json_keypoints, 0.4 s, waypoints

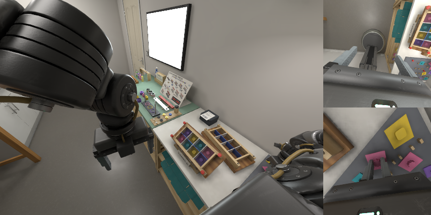R 128 -753 896, 0 0 -100, -44 -90 0, 20. L 316 -20 1285, 0 0 -100, 0 -100 0, 110. Base. Camera 130 -36 1586, 73 -32 -60, -40 -91 0
{"right": {"points": [128.1, -753.4, 1016.5, 136.7, -735.0, 896.5, 119.0, -771.1, 896.5]}, "left": {"points": [316.1, -20.3, 1404.5, 316.0, -85.2, 1284.5, 316.1, 44.8, 1284.6]}, "base": [0.0, 0.0, 0.000]}

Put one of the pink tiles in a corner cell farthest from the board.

{"right": {"points": [167.7, -737.9, 1088.8, 171.3, -728.6, 968.8, 163.8, -747.3, 968.9]}, "left": {"points": [315.8, -19.5, 1404.6, 315.8, -84.5, 1284.6, 315.8, 45.5, 1284.7]}, "base": [-0.1, 0.0, 0.000]}
